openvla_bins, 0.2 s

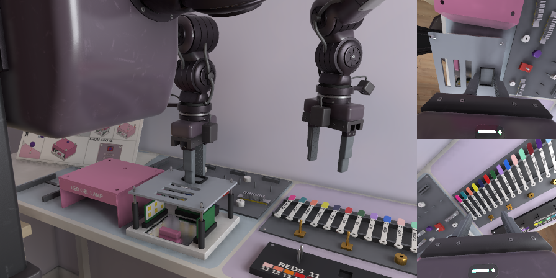R 243 43 728, -1 96 27, 53 24 -81, 67. L -28 75 753, -1 96 26, 46 -23 86, 33. Base. Camera 375, 1 -96 -27

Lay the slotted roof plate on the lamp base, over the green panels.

128 128 128 128 128 128 156 127 129 128 128 128 128 0 128 128 128
